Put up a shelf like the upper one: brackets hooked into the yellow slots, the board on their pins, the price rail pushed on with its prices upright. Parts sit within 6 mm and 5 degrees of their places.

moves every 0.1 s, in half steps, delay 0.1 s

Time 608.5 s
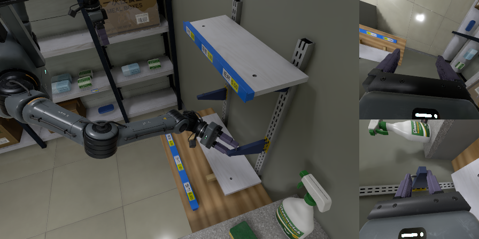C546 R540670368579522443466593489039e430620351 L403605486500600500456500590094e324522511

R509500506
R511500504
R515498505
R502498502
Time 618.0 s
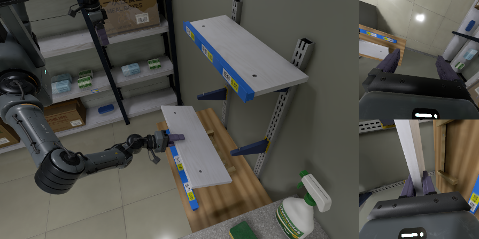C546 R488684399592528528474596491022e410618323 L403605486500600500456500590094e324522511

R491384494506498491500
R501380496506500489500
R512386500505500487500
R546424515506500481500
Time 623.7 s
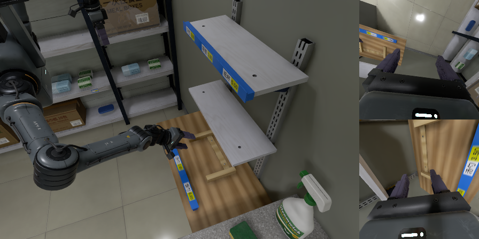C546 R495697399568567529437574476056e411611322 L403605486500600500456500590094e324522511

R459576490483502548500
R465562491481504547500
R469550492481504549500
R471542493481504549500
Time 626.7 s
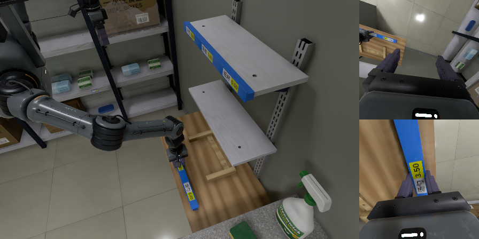C546 R480736396500600500405500470033e433623358 L403605486500600500456500590094e324522511

R502500500
hold
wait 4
R500474500
R502448502503500494500
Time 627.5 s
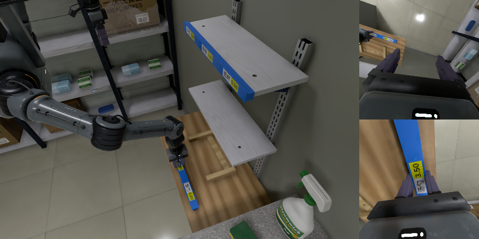C546 R480736396500600500405500470033e433623358 L403605486500600500456500590094e324522511

R513442507510498478500
R519448510519498463500
R520452512523498455500
R522450514523498453500
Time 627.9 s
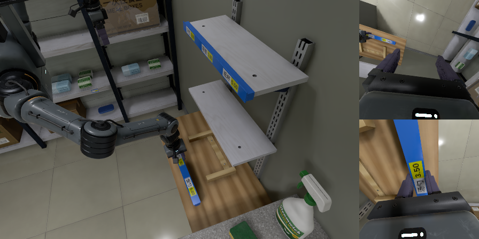C546 R482724397516598507406518469033e429617345 L403605486500600500456500590094e324522511

R525446517523498451500
R527442517524498450500
R530434516524498450500
R534426514522498449500
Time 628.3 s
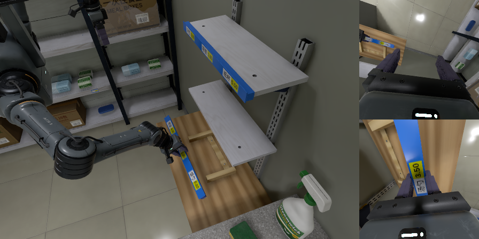C546 R488713401550583524421555474033e418615329 L403605486500600500456500590094e324522511

R540416514520498449500
R542408514518500448500e485496485
R541404510516504448500
R539404507514506448500
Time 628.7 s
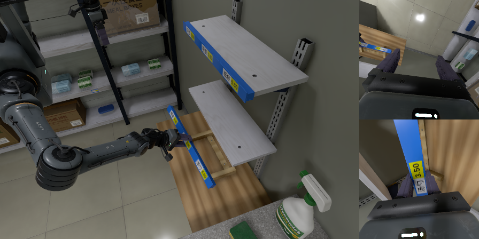C546 R496694404577554535448584484033e412614323 L403605486500600500456500590094e324522511

R532412502514508448500
R528420501514510448500
R531436500511510453500
R536450505509508463500
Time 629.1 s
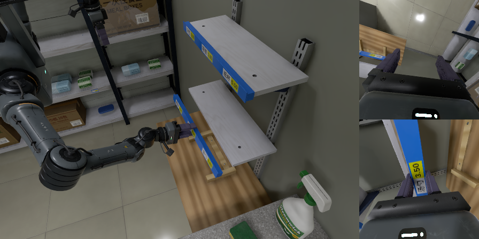C546 R503675404593517533484599496033e413618325 L403605486500600500456500590094e324522511

R541472510506504479500
R540490514e522506526
R525498509
hold
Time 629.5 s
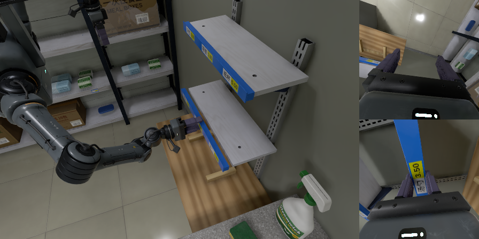C546 R511668406595499530501600500033e418623332 L403605486500600500456500590094e324522511

hold
hold
hold
R504500499
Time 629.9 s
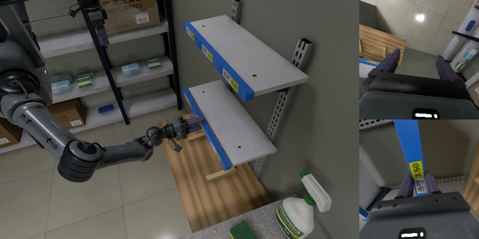C546 R512668407595499530501600500033e419622333 L403605486500600500456500590094e324522511

R504502499
R506502501
R510502502
R511500504
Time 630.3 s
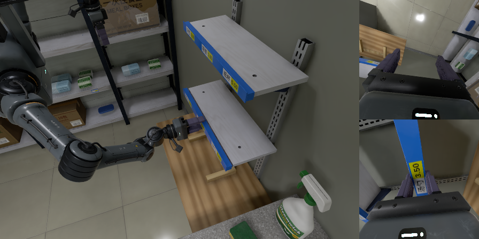C546 R513668406595499530501600500033e419623333 L403605486500600500456500590094e324522511

R511498504
R509498504
R510498502
R512500502
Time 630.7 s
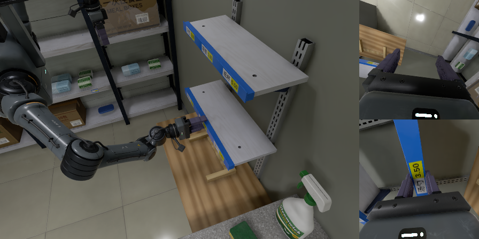C546 R516668407595499530501600501033e420623334 L403605486500600500456500590094e324522511

R512500502
R511500504
R509500504
R509500504
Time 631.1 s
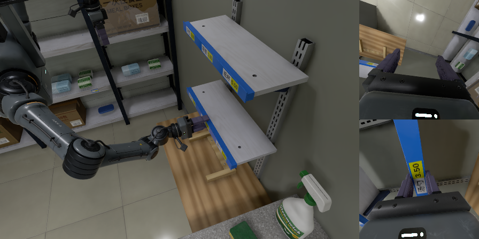C546 R518668408595499530501600501033e421623335 L403605486500600500456500590094e324522511

R509500504
hold
R506500501
hold
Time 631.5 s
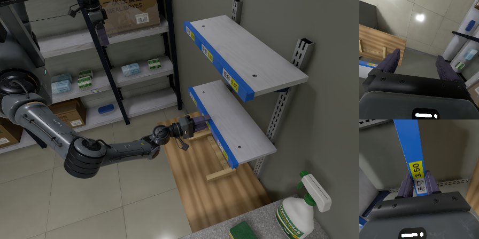C546 R519668408595499530501600501033e421624336 L403605486500600500456500590094e324522511

hold
R504500501500500500523
hold
hold
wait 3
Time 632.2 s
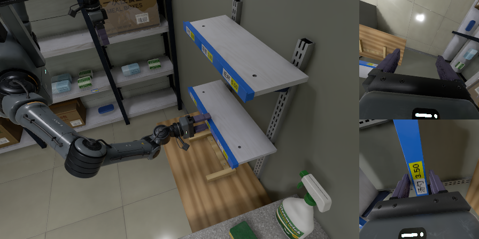C546 R520668409595499530501600501056e421624336 L403605486500600500456500590094e324522511

hold
hold
R473500491
R446500484
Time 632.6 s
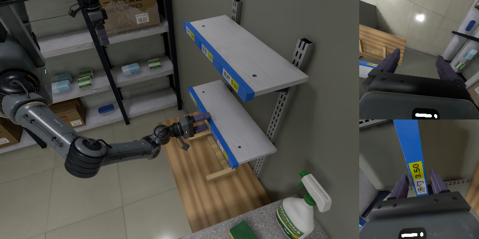C546 R520668408595499530501600501056e421624336 L403605486500600500456500590094e324522511

R421502475
R408502471
R404500470500500500500e470488464
R408500471
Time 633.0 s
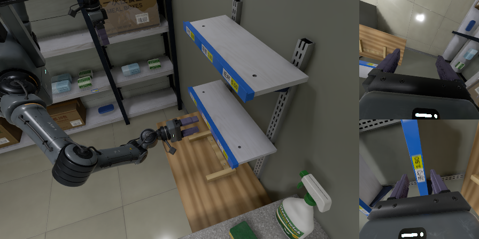C546 R504668403595499530501600500056e415622328 L403605486500600500456500590094e324522511

R429500477
R450502483
R475498493
hold
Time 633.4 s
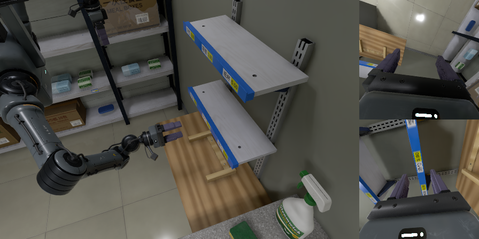C546 R487669398595499530500600500056e410621323 L403605486500600500456500590094e324522511

R500500500
hold
hold
hold
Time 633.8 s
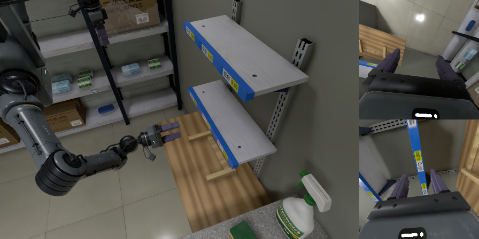C546 R486668398595499530501600500056e409621323 L403605486500600500456500590094e324522511

hold
hold
hold
hold
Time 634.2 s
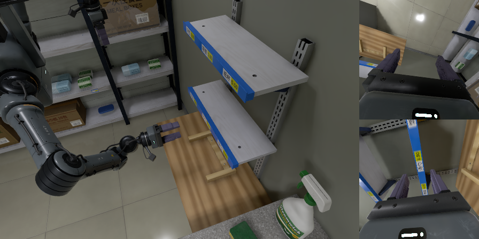C546 R486668398595499530501600500056e409621323 L403605486500600500456500590094e324522511

hold
hold
hold
hold
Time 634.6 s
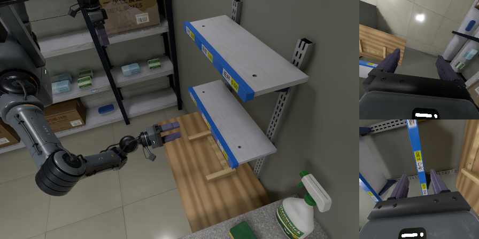C546 R486668398595499530501600500056e409621323 L403605486500600500456500590094e324522511

done
